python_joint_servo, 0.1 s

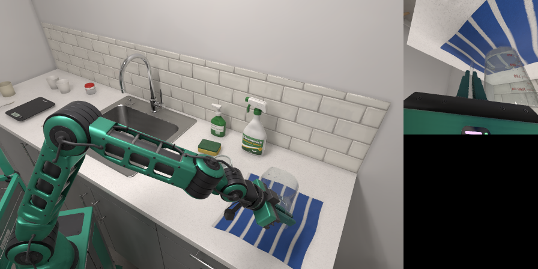R joints -3 26 -23 94 -18 15 5, 1043 -190 1008, 71 -4 -71, 9 100 3, 9. Camera 689 -616 1713, 15 78 -60, 98 -20 -2
arm.servo_j([-0.054, 0.450, -0.406, 1.636, -0.317, 0.259, 0.079])
arm.gripper.move(0.009)

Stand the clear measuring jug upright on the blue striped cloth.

arm.servo_j([-0.053, 0.463, -0.403, 1.659, -0.313, 0.226, 0.073])
arm.gripper.move(0.026)
